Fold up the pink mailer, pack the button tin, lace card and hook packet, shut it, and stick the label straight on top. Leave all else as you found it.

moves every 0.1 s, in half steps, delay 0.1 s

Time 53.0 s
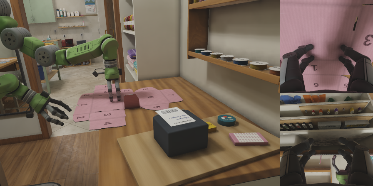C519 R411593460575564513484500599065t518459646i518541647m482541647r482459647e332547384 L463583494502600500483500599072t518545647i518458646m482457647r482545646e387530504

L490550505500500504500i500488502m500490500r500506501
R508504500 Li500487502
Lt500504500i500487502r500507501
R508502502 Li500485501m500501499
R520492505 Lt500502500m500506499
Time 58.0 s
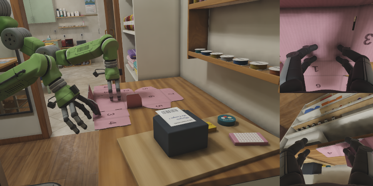C519 R447582426548588496509500600099t518442646i518557647m482557647r482443647e348551414 L463583494502600500483500599051t519536645i518469644m482465645r482536645e387530504

R549482524501470524500
R552482533501472518500i500505499
R554484539499474512500i500506499m500503499
R546490544498480510500i500502500m500503500
R540490548497486512500m500503500
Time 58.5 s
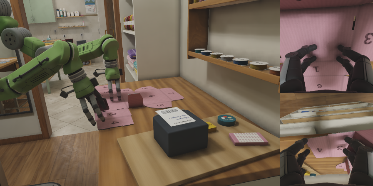C519 R458578433532595505483500599099t518442646i518558647m482556646r482443647e369545418 L464583494502600500483500599054t519537645i518467644m482464645r482537645e387530504

R525492555497492514500
R509496561497498514500i500502499m500499500
R489504560497500512500m500499500
R475508553500500510500
R472510539500500506500i500502499e486498509
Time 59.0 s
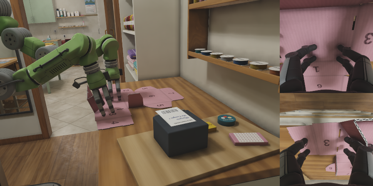C519 R460577447521598504478500598098t518442646i518556647m482558646r482443647e377541424 L464583494502600500483500599054t519537645i518467644m482463645r482537645e387530504

R473512525i500502500e478500503 Le488512503
R475512515i500502500
R477510511
Ri500502500
R504502500
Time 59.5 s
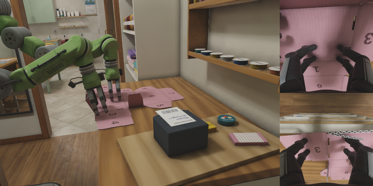C519 R453578452520598504478500598099t518442646i518558647m482558646r482443647e373542424 L464583494502600500483500599054t519537645i518467644m482463645r482537645e387530504

R527496485500500500500
R550490470500500498500
R552488453
R541494440500500498500i500499500
R521500431500506498500
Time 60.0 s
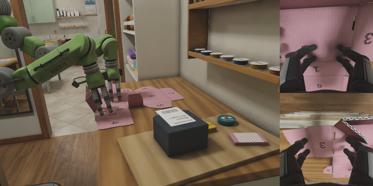C519 R461576445521598505478500598101t518442646i518559647m482558646r482443647e379540422 L464583494502600500483500599054t519537645i518467644m482463645r482537645e387530504

R503502430500512500500t500502500i500498500m500498500r500501500
R500468458498506502500t500507500i500493500m500492500r500507500
R508426496498498506500t500512500i500488500m500487500r500512500
R508408534498492508500i500488500m500487500r500512500
R499416560498492510500t500507500i500488500m500494500r500511500 L486544507t500495502i500497502m500508501r500492502
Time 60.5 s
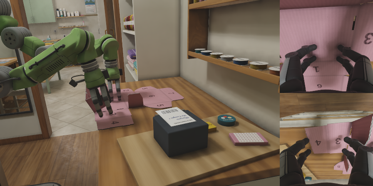C519 R462569433520598504482500598088t518449646i518553646m482551646r482448647e380537420 L464583494502600500483500599054t519537645i518467644m482463645r482537645e387530504

R482446581498496510500i500495500m500495500r500505500 L487524511t500484499i500509500m500521498r500477498
R469474597498498510500t500504500i500496500m500496500r500504500e500462538 L491494516t500475495i500524495m500535491r500464491e492512504
R461494604498500510500t500496500i500495500m500494500r500505500 L495466518t500468490i500539487m500544483r500455482
R455494604498500508500t500507500i500481498m500481498r500518498e488464537 L501436522500498498500t500475491i500534486m500533485r500466484e506496504
R453504598500500508500t500501500i500499500m500499500r500501500 L486432539504490490500t500483494i500522490m500521491r500478491
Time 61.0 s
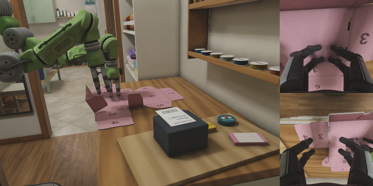C519 R458558454511599502479500598070t518456646i518542646m482541646r482459647e384527428 L463581496500600500483500599010t519512641i518487641m482493638r482506638e387531505

R458516578500500508500t500513499i500489499m500489499r500510499 L471450551507484486500t500512508i500487509m500488508r500513509
R476514543t501500500i500509501m500509501r500491501 L476476537504488492500t500507505i500496506m500498504r500503504
Rt500499500 Lt500511505i500488507m500489505r500513505
hold
hold
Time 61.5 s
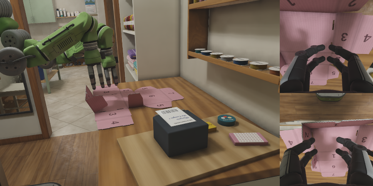C519 R450559470507600501479500598060t519461646i518537647m482537647r482463647e383524434 L460570505507600503475499597010t519514645i518488644m482489644r482510644e383533508

hold
Le494486502
Le494486502
hold
hold
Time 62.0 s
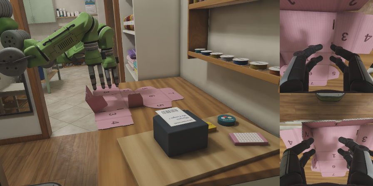C519 R450559470507600502479500598065t518460646i518541647m482541647r482459647e383524434 L460571504506600503475499597019t519518646i518482646m482483646r482518646e383532507

hold
R492500504 L496494506502498498500
R486508509500500502500 L487490517502494494500
R488538509500500504500 L470486549507482486500
R494572506498500506500 L454486580511472479500
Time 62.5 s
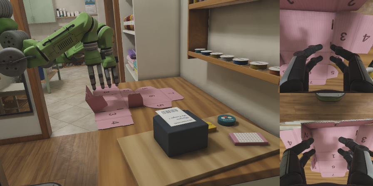C519 R449560471506600502479500598065t518459646i518541647m482541647r482459647e382524434 L460570506508600504474498596019t519518646i518482646m482483646r482518646e382532508

R500590504498500508500 L447486596513466473500
R502588502500500506500 L445486597513464473500
R500574500500500504500 L443488595513464473500
R498554498 L440490589513466475500
R494538496 L423504564515468477500
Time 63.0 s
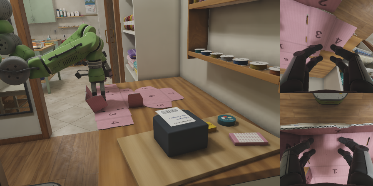C519 R449582472500600500479500598065t518459646i518541647m482541647r482459647e383534435 L446566532529594521445499583020t519518646i518482646m482483646r482518646e359545514

R494532496 L404518535515470479500
R492534494 L398530503515476483500
L399536485515482487500
L401540475514484491500
L403540473512484491500t500504500i500496500m500496500r500504500
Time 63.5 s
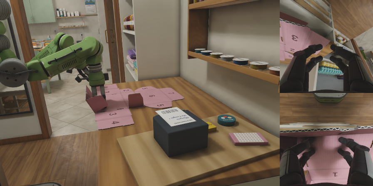C519 R449583472502600501479500598065t518459646i518541646m482541646r482459646e383534434 L421571537537584539428500569020t519518646i518482646m482483646r482518646e326553511

L415544470510492491500t500510500i500491500m500490500r500509500
Ri500501502m500501501 L438546465508504490500t500503500i500497500m500497500r500503500
L484546459506524494500t500506500i500494500m500494500r500506500
Rt501499501 L522542459502536498500t500508500i500491500m500491500r500509500
L527528473500526502500t500515500i500485500m500485500r500515500
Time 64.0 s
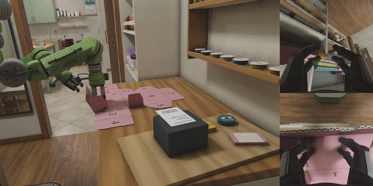C519 R449583472502600501479499598065t518459646i518541646m482540646r482459646e383535434 L407582528546577543432500573034t519525646i518475646m482476646r482525646e305551517

L515510489498512502500t500517500i500482500m500482500r500518500
L506502498t500518500i500481500m500481500r500519500
Rm500502501r500501502 Lt500518500i500481500m500481500r500519500
Ri500502502 Lt500514500i500485500m500485500r500515500
hold
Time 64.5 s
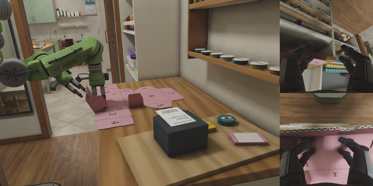C519 R449583472501600501479499598065t519459647i518541646m482540647r482459646e383534435 L409584525549578538438500579081t519549646i518452647m482452647r482548647e305551516

Rm500502500 L510500500502498498500
L532500502506496492500i500498500m500498500r500502500
Ri500502502 L552498505508498492500
Rt500499500m500502500 L558492509500508502500
Rm500501500 L556482511491518512500
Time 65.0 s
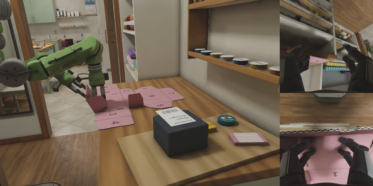C519 R449583472502600501479500598066t519459647i518541646m482542647r482459647e383534435 L415584526551575542438499578098t519557646i518443647m482446647r482557647e311552515

Rm500499500r500501501 L550478510485524519500m500494499
Rt499499500 L550474506485526521500m500492499
Rr500502501 L554472503487528521500m500488499
Ri500499502 L558470499489530517500m500485498
L560472493491528514500m500483498
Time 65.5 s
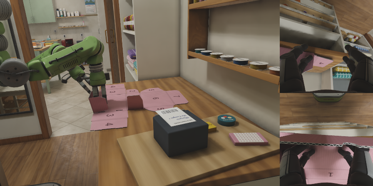C519 R450583472502600501482499598068t518458647i518543647m482541647r482458647e383534435 L427580528543588521458499591099t519557646i518443647m482453648r482557647e331553511

Rr500503500 L563472487494526510500m500480497
L563472479496520508500m500478497
Rr500505500 L560472469496514508500m500477496
Rt500501500 L548480454496506510500m500477495
Ri500502501r500505501 L537486444493502512500m500478494
